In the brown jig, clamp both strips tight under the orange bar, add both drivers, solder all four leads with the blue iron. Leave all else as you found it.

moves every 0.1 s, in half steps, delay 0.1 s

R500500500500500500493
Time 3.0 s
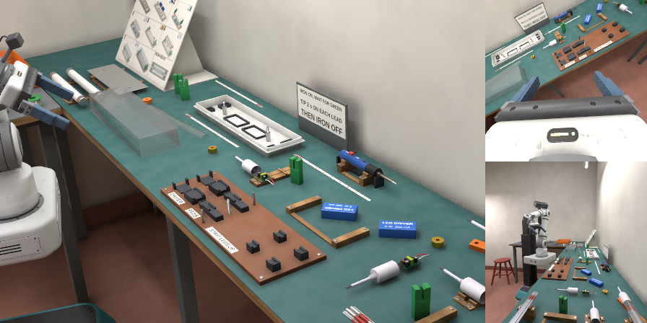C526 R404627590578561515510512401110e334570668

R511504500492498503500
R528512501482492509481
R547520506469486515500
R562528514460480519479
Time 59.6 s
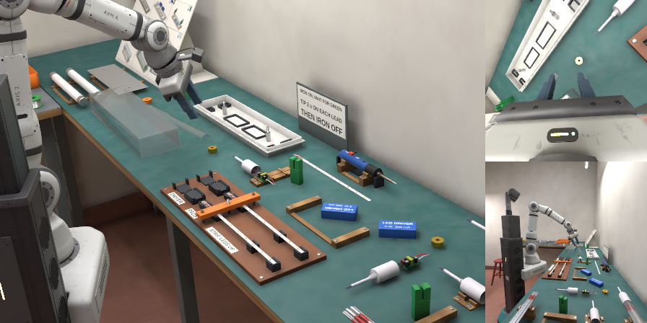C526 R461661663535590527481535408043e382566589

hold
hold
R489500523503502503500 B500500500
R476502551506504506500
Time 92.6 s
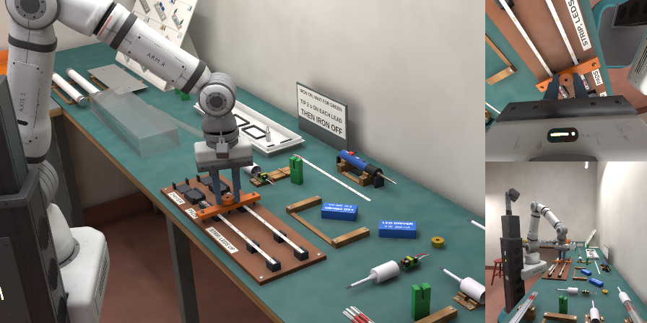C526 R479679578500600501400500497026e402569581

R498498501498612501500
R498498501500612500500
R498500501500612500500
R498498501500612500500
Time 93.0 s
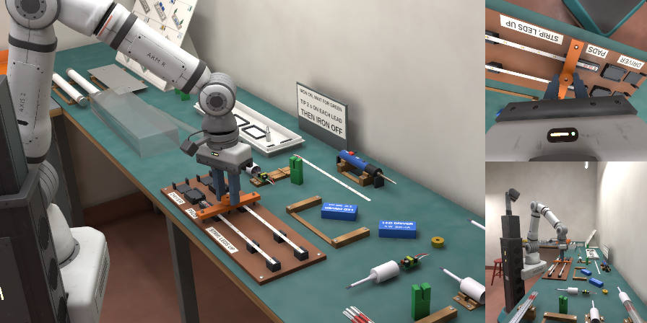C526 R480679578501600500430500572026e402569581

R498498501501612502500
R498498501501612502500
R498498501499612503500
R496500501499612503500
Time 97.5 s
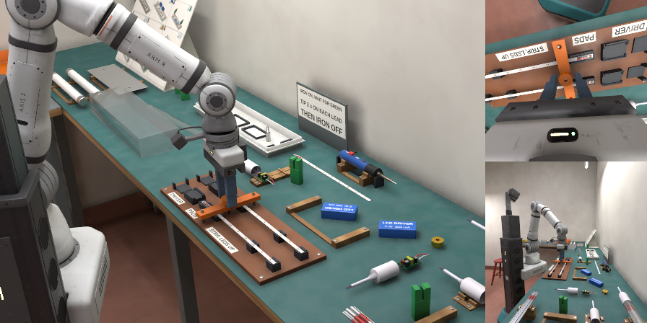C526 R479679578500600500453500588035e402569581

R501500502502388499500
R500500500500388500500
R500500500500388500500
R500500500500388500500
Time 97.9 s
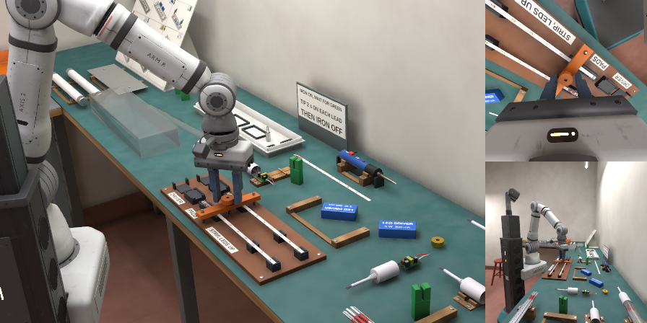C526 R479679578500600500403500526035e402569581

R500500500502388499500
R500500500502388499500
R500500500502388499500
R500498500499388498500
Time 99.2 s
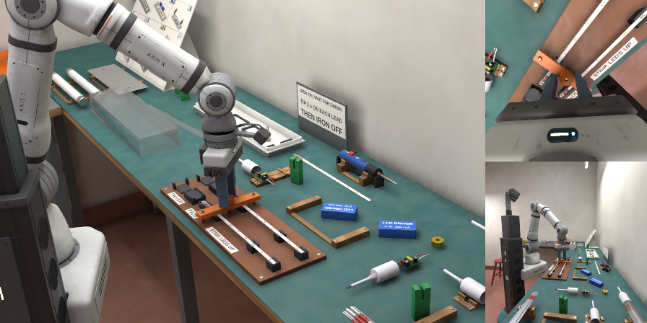C526 R479679578500600500470500404035e402569581

hold
hold
hold
R501500502499512498500
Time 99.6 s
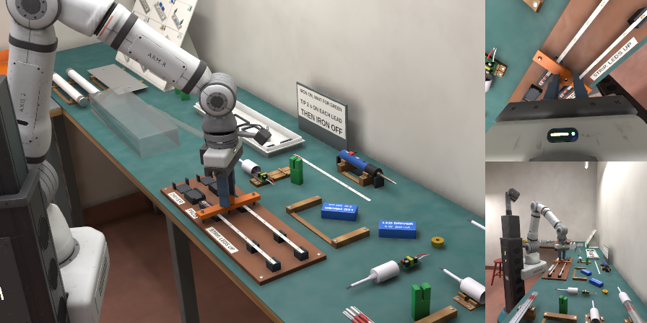C526 R479679578500600500471500404026e402569581

R501500502499532498500
R501500502500560500500
R500500500500586500500
R500500500500602500500
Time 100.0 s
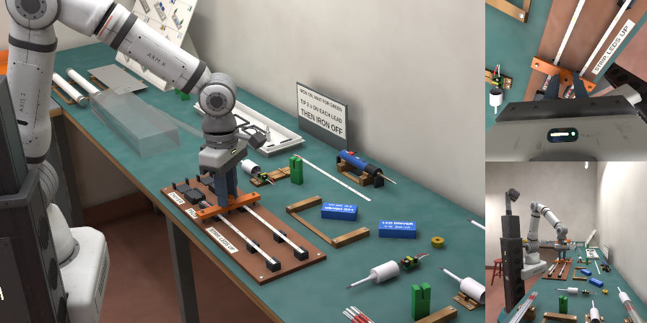C526 R479679578500600500443500418026e402569581

R500500500500606500500
R500500500500606500500
R500500500500608500500
R498500501498608501500
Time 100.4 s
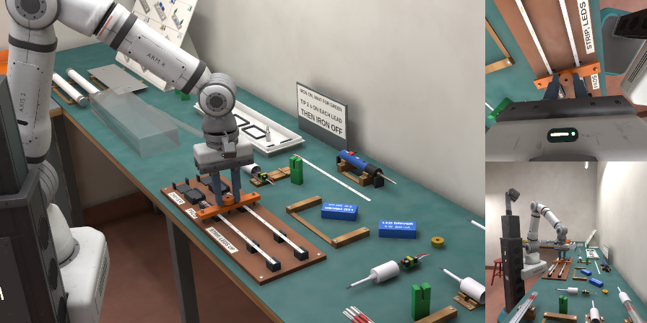C526 R479679578500600501402501482026e402569581

R498500501498608501500
R498500501500608500500
R498500501500610500500
R498500501501610502500
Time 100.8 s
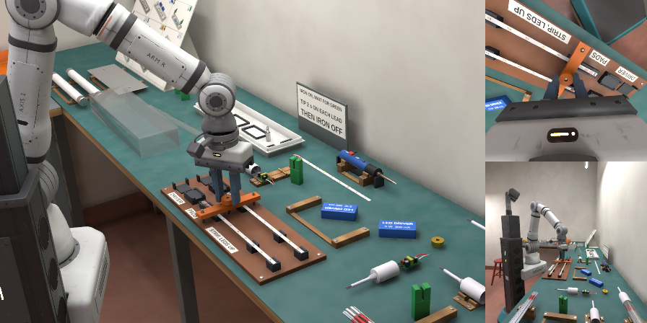C526 R480679578501600500417501556027e402569581

R498500501501610502500
R498500501501610502500
R498500501501608502500
R498500501501596502500
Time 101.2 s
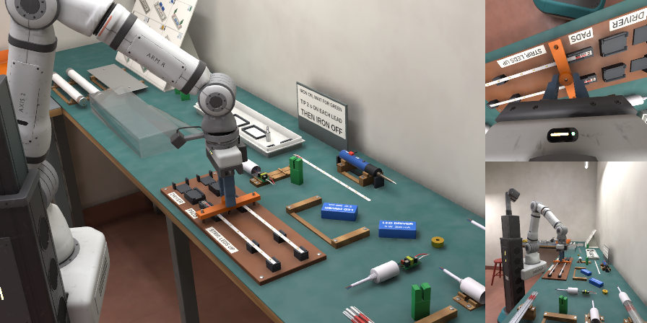C526 R480679578501600500481500598028e402569581

R499500503500576500500
R501500502500552500500
hold
hold
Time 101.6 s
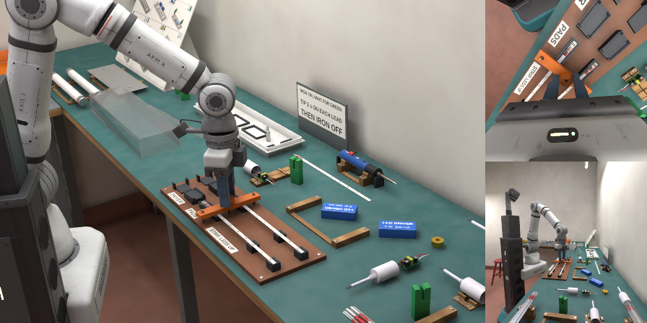C526 R479679578500600500528500596027e402569581

R498500501500502500500
hold
hold
R499500503500512500500
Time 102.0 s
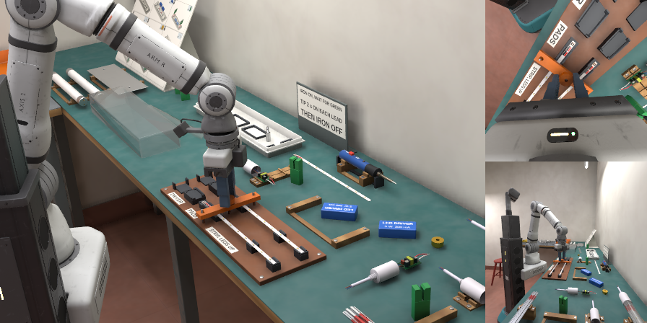C526 R479679578501600500530500596027e402569581

R499500503500522500500
R501500502501528502500
R501500502501526502500
R500500500500518500500
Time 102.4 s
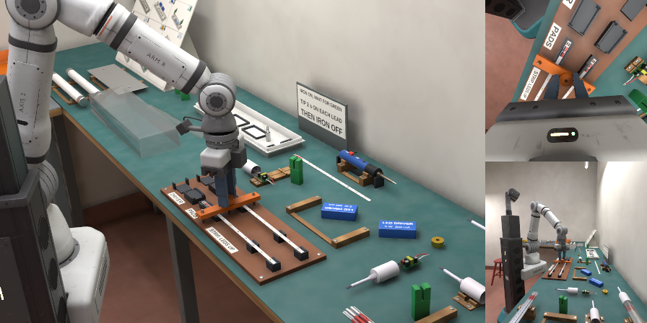C526 R479679578500600500543500590027e402569581

hold
hold
R500500500500502500510
hold
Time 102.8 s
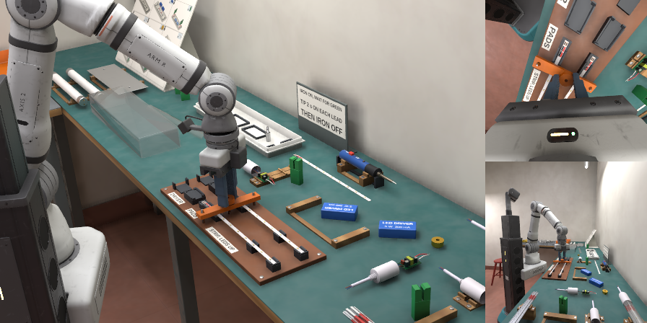C526 R479679578500600500548500588026e402569581

hold
hold
hold
hold
R500472500
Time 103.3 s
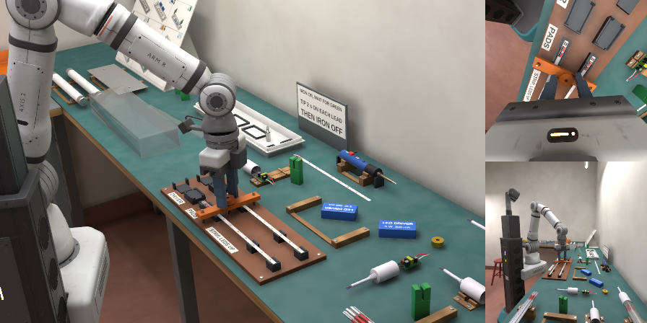C526 R479680578500600500548500588036e402569581

R504446499499504498500
R519432482499516492500
R540438464497532486500
R556460450498546482500
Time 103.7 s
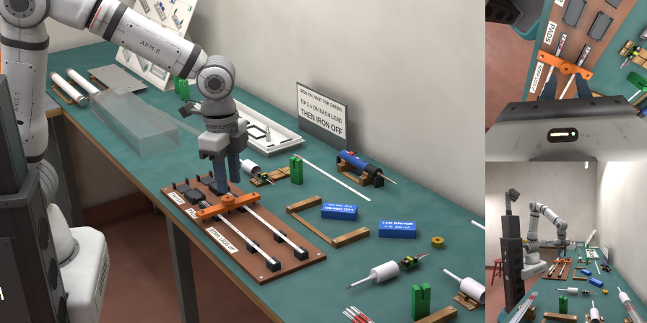C526 R482669575504600500555498583036e398568581

R566486442498554477500
R570498436499558473500
R570500436502558471503
R571500438507558472500
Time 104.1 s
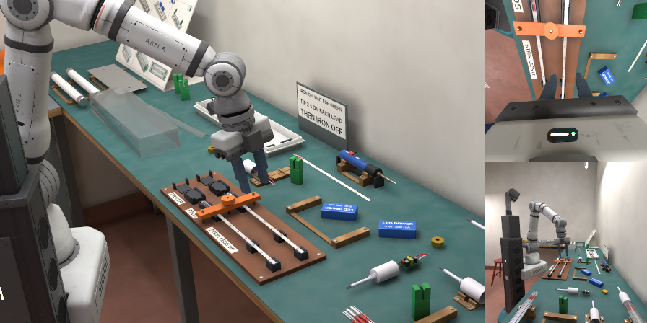C526 R496665563520598495582486555036e400569579

R573500437510558475500
R570500436515556477500
R570502436520556478500
R570502436524556483500
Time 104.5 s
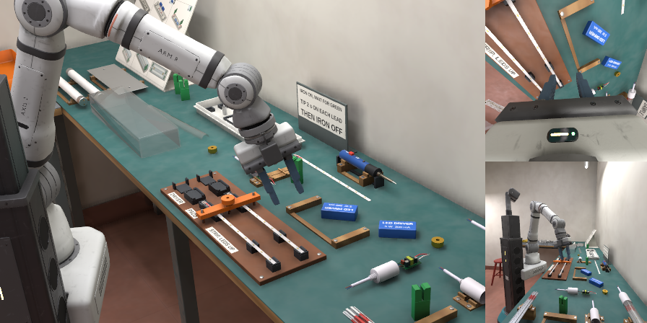C526 R511665550534594493593468515039e408571575

R569502439527556486500
R569504439531554491500
R567504439534552494500
R566504442535552498500
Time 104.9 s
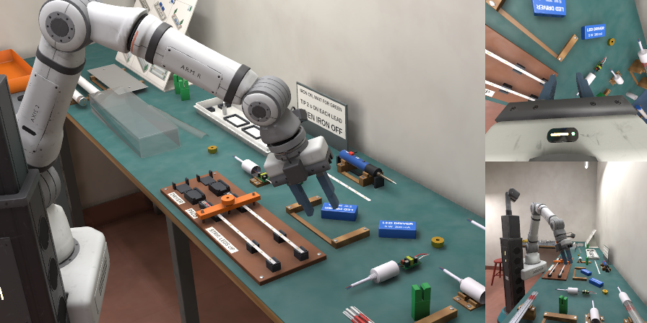C526 R526665537539592498587462469039e420577568

R563504445537552502500
R563504445537550503500
R562506443536548506500
R556504450534544507500
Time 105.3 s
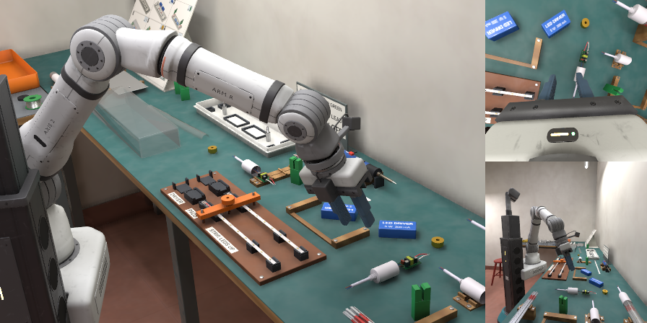C526 R540666525538592509569478431039e434588557

R548504457531538508500
R536502470521528505500
R524502478512518504500
R512498491507508502500
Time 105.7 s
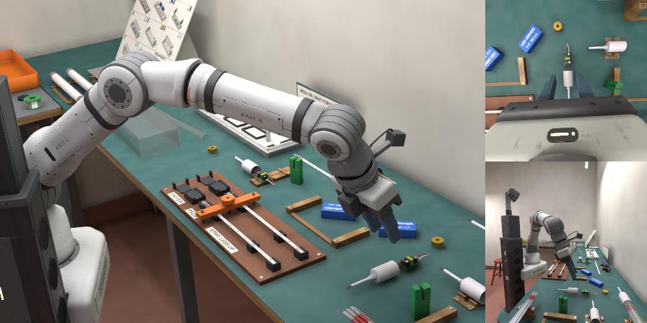C526 R549667516536592518550497413039e445602548

hold
R500498500499500498500
hold
hold
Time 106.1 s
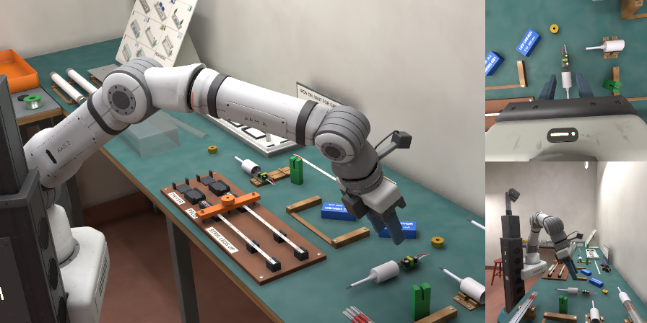C526 R550667516536591519548499412039e446605547

R498528501497500499500
R498556501495500498500
R499572503495500498500
R499570503497500497500
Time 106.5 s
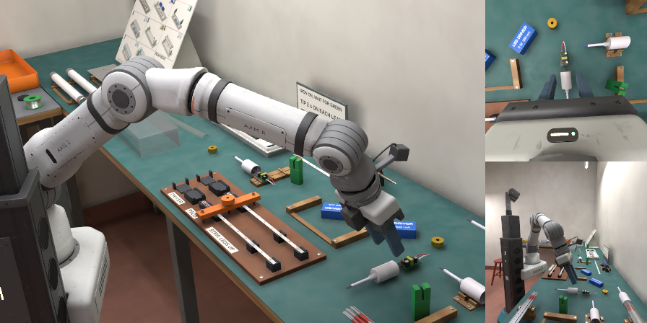C526 R550675516537591517548496412039e446604547

R498556501
R497536499
R498518501
hold
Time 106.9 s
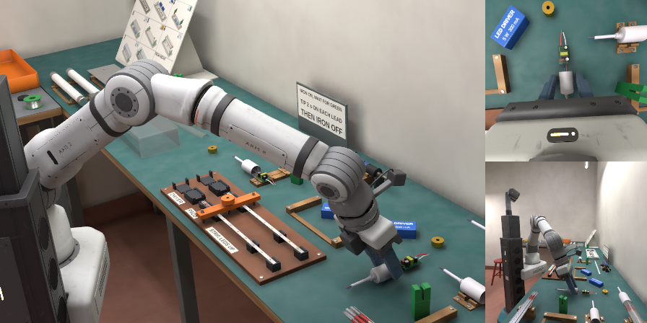C526 R550685516538591516548495412039e447606547

hold
R500498500498500501461
hold
R500498500500500500500
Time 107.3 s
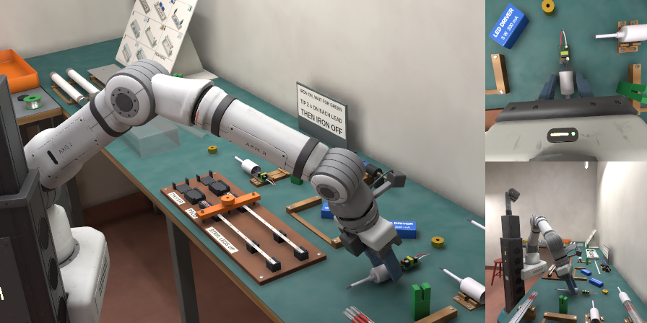C526 R550686516538591515548495412035e447606547

R500500500
hold
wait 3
R500474500
R500444500500498500500
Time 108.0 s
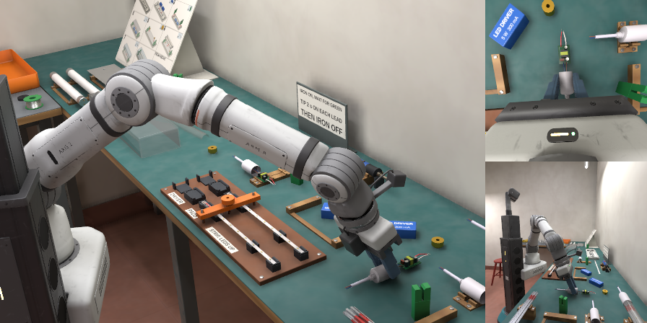C526 R550686516538591515548495412026e447606547

R494410506500492500500
R487400517500480500500
R476424534500460500500
R466464548503444501500
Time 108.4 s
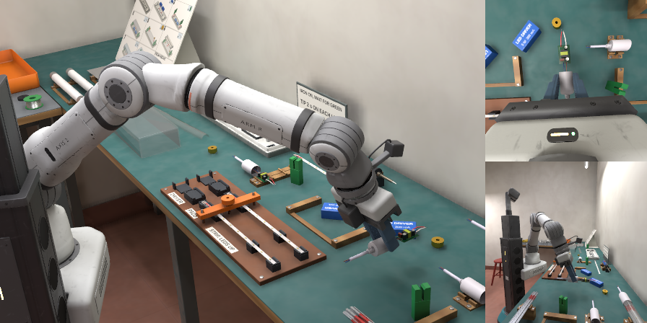C526 R548669517537591518554494416026e444601548

R460490555503438501500
R458496554502436499500
R456498554500436500500
R457500552501436502500
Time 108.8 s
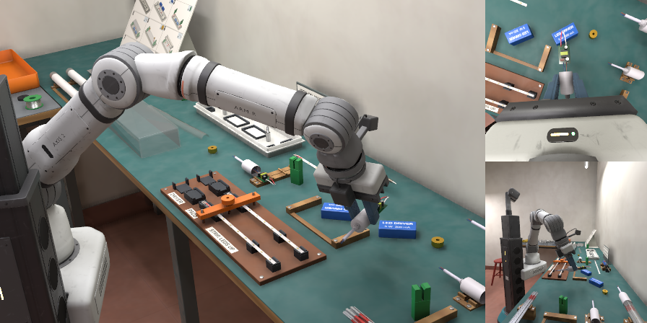C526 R540664528526591532584495447026e442598550

R457500552501436502500
R456500550503436501500
R454498551501436502500
R456498548501436502500
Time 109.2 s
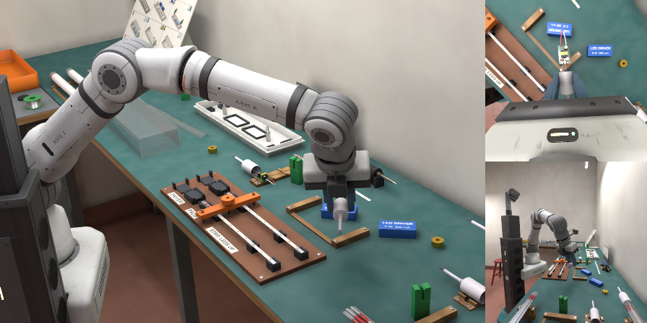C526 R531665539508591540599495491026e442597553

R456498548501434502500
R456500548501434502500
R455500546500436500500
R457500545500436500500
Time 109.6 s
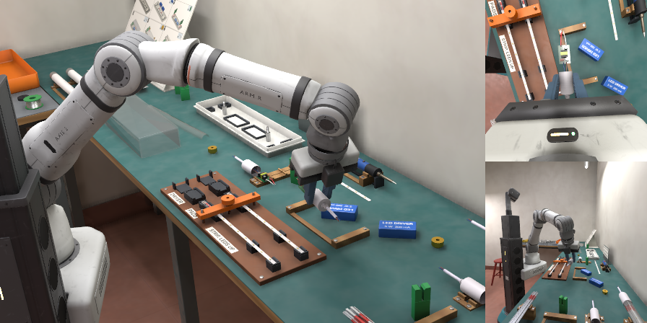C526 R521665549488591539592496538026e442595558

R459498545500436500500
R459498545501436502500
R458498543501436502500
R458500543500436500500
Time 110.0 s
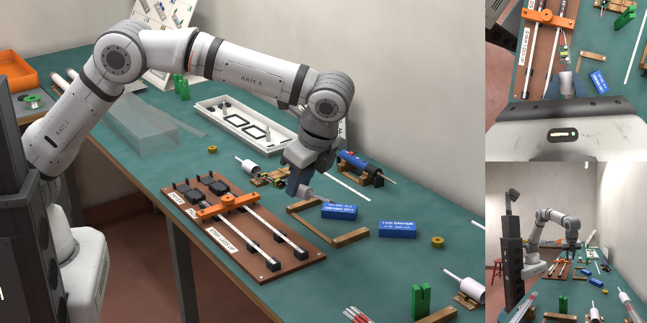C526 R512665559471591529565496576026e441592565

R458500543500436500500
R460498542498436501500
R462498541498438501500
R462498541500438500500
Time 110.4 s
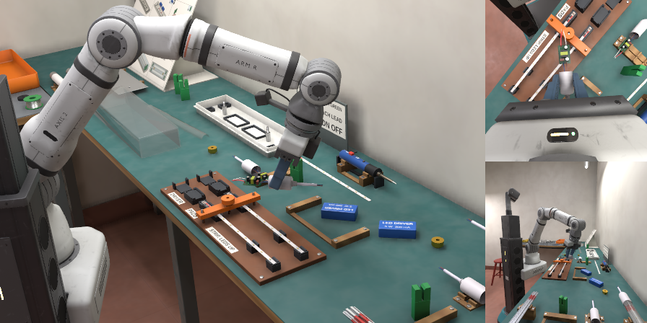C526 R503665568461591512522497597026e437587574

R462498541500436500500
R464500541500436500500
R466500542500436500500
R466498542500436500500
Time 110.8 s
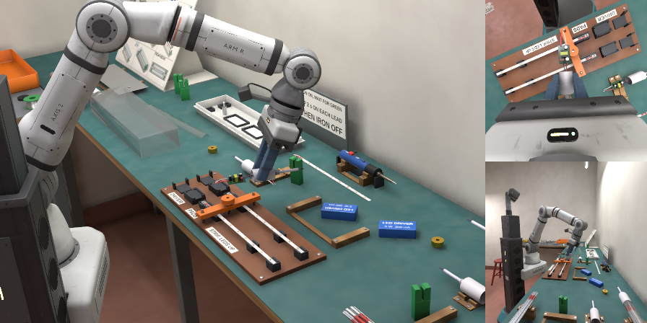C526 R495665576460591492476497597026e430582582

R464498543500436500500
R466500542500438500500
R468500541500438500500
R469500543500436500500
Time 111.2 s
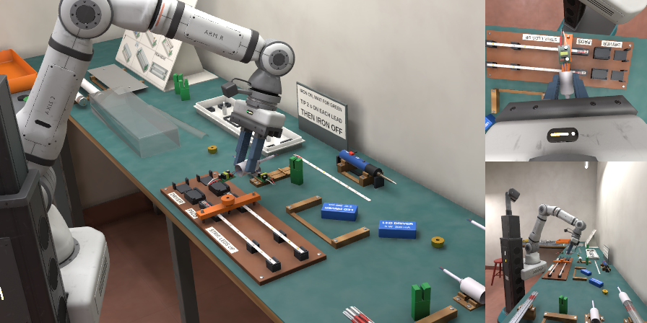C526 R488665585468591475434498575026e421576589

R467498544500436500500
R470498545500436500500
R470500545500436500500
R470500547502438499500
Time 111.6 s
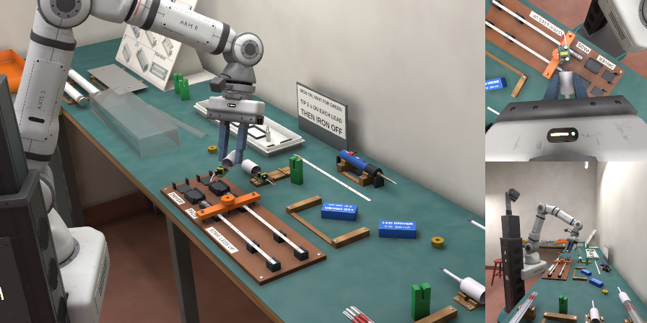C526 R481665595484591462407498536026e409572593

R470498547502438499500
R470498547502436499500
R469500550500436500500
R470506547500440500500
